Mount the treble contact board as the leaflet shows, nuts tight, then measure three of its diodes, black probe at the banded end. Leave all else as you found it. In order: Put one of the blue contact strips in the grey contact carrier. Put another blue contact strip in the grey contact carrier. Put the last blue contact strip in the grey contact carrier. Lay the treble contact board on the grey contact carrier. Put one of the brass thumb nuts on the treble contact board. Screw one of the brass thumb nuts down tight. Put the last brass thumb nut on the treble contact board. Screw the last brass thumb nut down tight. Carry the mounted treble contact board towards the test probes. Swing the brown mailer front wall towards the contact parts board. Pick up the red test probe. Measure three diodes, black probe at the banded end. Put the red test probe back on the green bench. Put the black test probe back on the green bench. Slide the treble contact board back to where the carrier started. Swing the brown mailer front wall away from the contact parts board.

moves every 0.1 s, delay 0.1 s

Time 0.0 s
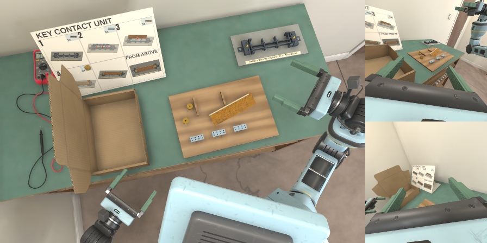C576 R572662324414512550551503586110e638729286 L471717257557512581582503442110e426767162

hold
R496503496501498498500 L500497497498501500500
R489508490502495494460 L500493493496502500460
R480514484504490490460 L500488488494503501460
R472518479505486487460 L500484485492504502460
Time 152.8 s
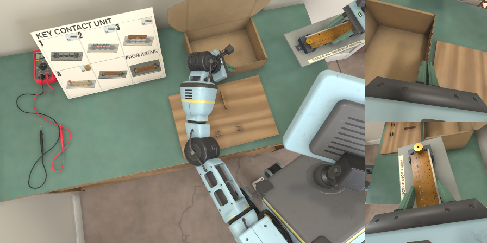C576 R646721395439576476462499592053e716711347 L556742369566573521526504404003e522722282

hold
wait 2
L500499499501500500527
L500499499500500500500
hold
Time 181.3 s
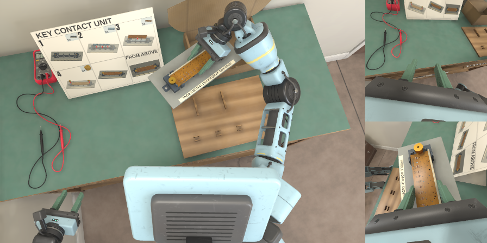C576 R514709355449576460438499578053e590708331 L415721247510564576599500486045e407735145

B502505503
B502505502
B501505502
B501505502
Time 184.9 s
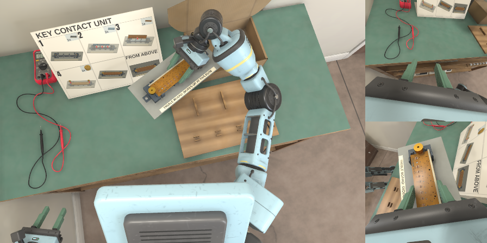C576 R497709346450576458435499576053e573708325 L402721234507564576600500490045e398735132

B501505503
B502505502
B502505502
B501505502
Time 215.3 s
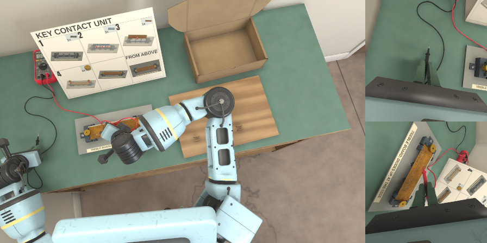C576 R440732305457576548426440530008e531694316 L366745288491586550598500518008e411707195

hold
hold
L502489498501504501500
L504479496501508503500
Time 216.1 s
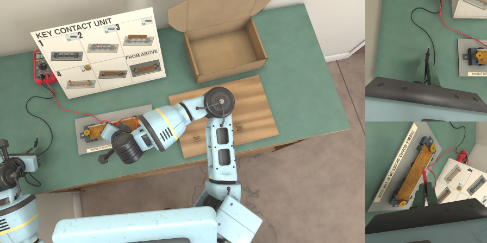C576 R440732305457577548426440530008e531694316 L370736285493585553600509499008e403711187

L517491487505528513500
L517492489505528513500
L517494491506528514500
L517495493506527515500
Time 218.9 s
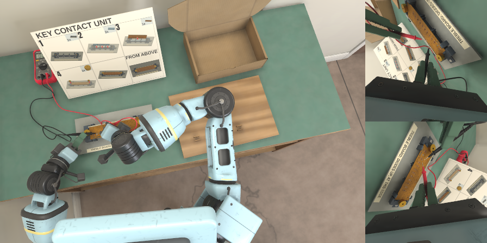C576 R440732305457577548426440530008e531694316 L414735299530552580433571480008e402731182

hold
hold
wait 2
R500503501 L502502502
R500505501 L505505504
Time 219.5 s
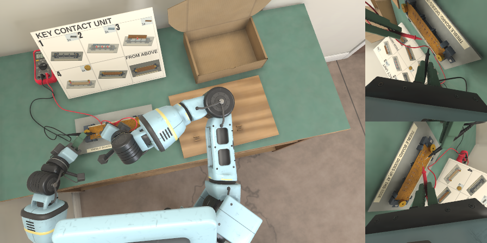C576 R440732305457576548426440530008e531694316 L414734299530552580433571480008e402731182

R500507501 L506506504
R499507501 L506505504
R499506501 L504505503
R500506500 L502506501
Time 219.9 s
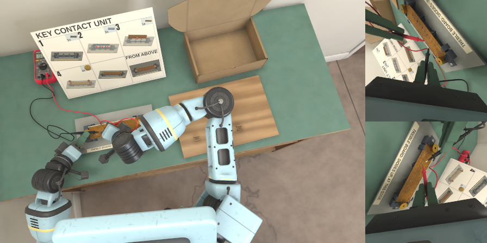C576 R439736306457577548426440530008e531695317 L416737301530552580433571480008e403732183

R500505500 L500506500
R500504500 L499504500
R500503500 L500502500
R500502500 L500502500
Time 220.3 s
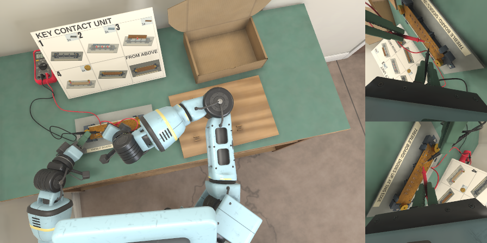C576 R439737306457576548426440530008e531696317 L416739301530551580433571480008e403733183

R500501500 L500502499
R500502500
hold
hold
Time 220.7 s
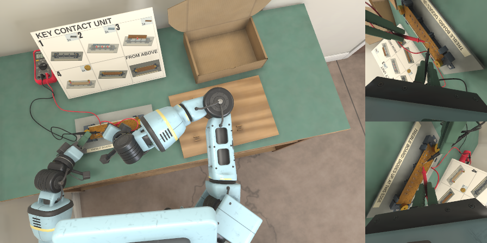C576 R439738306456576548426439530008e531696317 L416739301530551581433572480008e403733183

hold
hold
hold
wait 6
R500498500 L499499500
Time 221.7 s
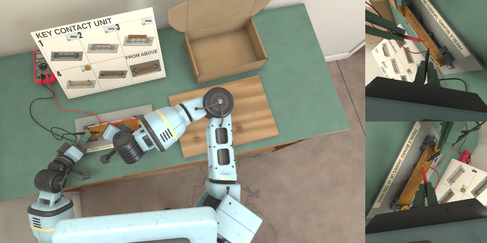C576 R439738306456576548427439530008e531696317 L416739301530551581433572480008e403733182

R500496500 L500496500
R500495500 L500495500
R501497500 L501496500
R506499501 L506498502
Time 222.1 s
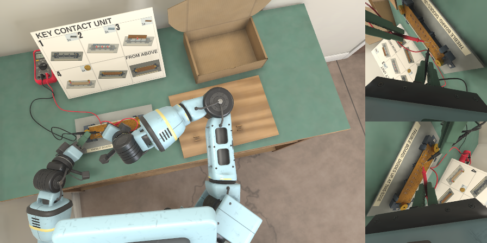C576 R439736306457577548426440530008e531696317 L416738301530552580433571479008e403732183

R510500502 L511499503
R508500502 L508500502
R503501501 L502501500
R499502500 L500503499
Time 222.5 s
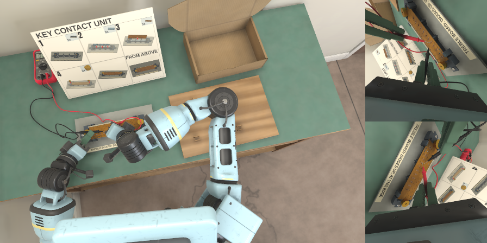C576 R443736307457576548426440530008e535697317 L419738301530552580433571480008e404732184

R499503500 L500503500
R500503500 L500502500
L500502500
R500501500
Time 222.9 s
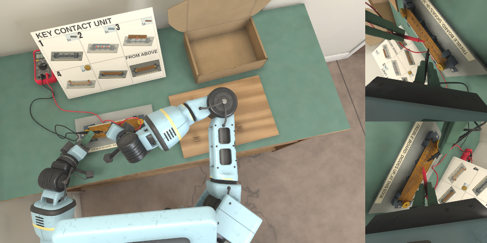C576 R442737307457576548426439530008e534697317 L419739301530552580433571480008e404733183

R500502500 L499502500
hold
hold
hold
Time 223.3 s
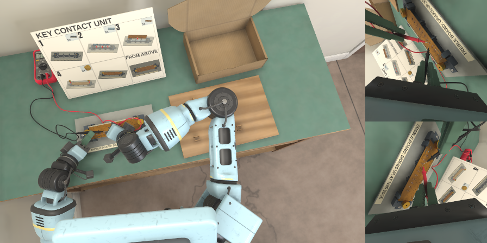C576 R442738307456576548427439530008e534697317 L419739301531551580433572480008e404733183

hold
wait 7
R500498500 L500498500
R500496500 L500496500
R500495500 L500495500
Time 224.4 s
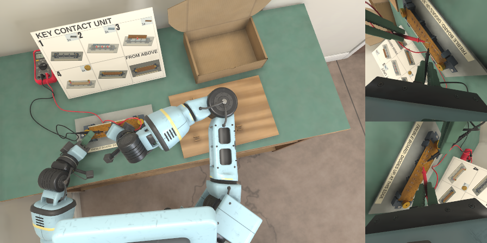C576 R443737307457577548426440530008e534697317 L419739301530551580433571479008e404733183

R501497500 L501497500
R506499501 L506499502
R511500502 L511500503
R509500502 L509500502
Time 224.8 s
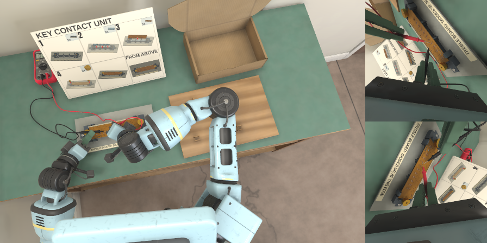C576 R444736307457577548426440530008e535697317 L421738302530552580433571480008e404732184

R503501501 L504501500
R500502500 L501502499
R500503500 L500503500
R500503500 L500503500
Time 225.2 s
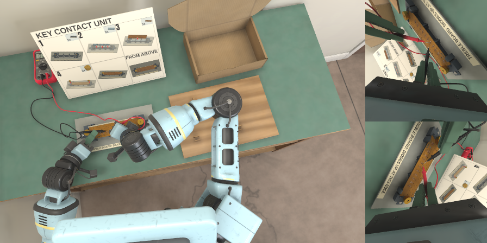C576 R446737307457577548426440530008e538697317 L423739302530552580433571480008e405733184

R500502500 L500502500
R500502500 L500501500
L500502500
hold
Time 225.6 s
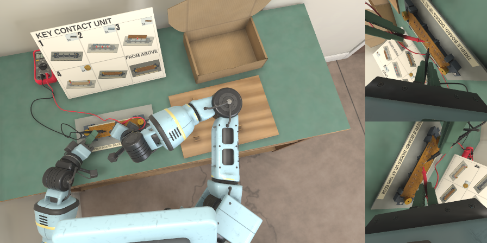C576 R446737307456576548426439530008e538698317 L423739302530551580433571480008e405733184

L499501500
hold
hold
hold
hold
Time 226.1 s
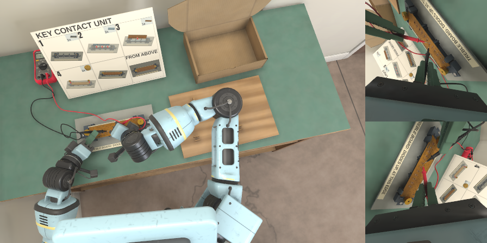C576 R446738307456576548426439530008e538698317 L423739302531551580433572480008e405734184

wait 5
R500494500 L494492498498498497500e500498501
R500487500 L487484496497496493500
R499483500 L481481493495493488500
R500484500e499490498 L475483491493489484500
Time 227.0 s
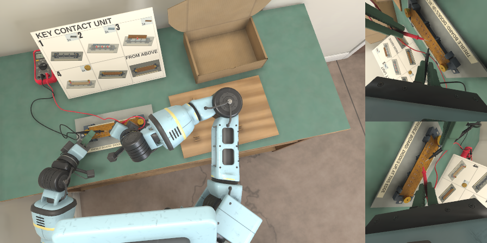C576 R446734307457577547426440530008e538696317 L419735301531551580440576475008e404732184

R500489500 L470486490491486480500
L467489489491485478500
L467491489490484478500
L466492489489483478500
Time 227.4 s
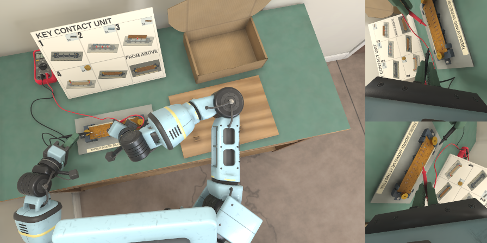C576 R446730307457577548426440530008e538694316 L405730296530553580473585454008e400728181

L469494490490482478500
L472496491490480479500
L474498492490479481500
L476499493490479482500
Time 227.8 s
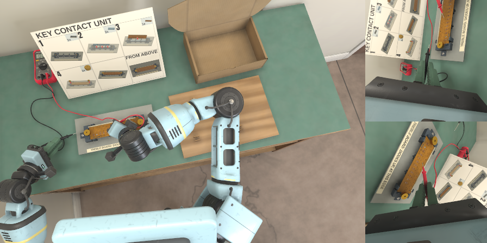C576 R446730307457576548426440530008e538694316 L394727292526555579511580441008e398725179

L479501496490477482500
L481502498491476483500
L483503499492475484500
L484503501494475485500
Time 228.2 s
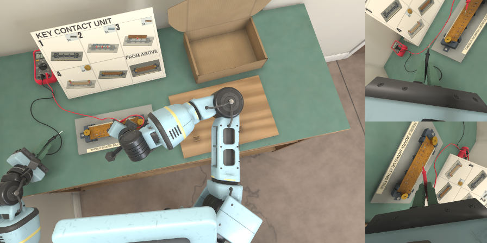C576 R446730307457577548426440530008e538694316 L384728290515561578552562441008e397722178

L484504503495475484500
L485505505496475484500
L485504506497475483500
L484504507499475483500
